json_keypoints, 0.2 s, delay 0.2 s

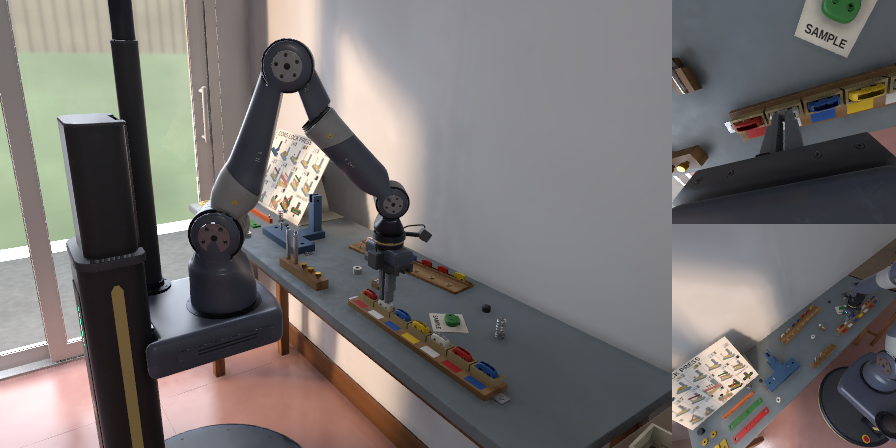R 366 -193 53, 0 0 -100, 1 -100 0, 6. Base. Camera -295 -988 570, 52 79 -32, 84 -54 2
{"arm": {"points": [365.4, -192.6, 173.1, 365.7, -179.3, 53.1, 365.8, -205.8, 53.1]}, "base": [0.0, 0.0, 0.000]}

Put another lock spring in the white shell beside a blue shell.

{"arm": {"points": [364.7, -192.5, 175.4, 365.2, -178.9, 55.4, 365.3, -206.1, 55.4]}, "base": [0.0, -0.1, 0.000]}
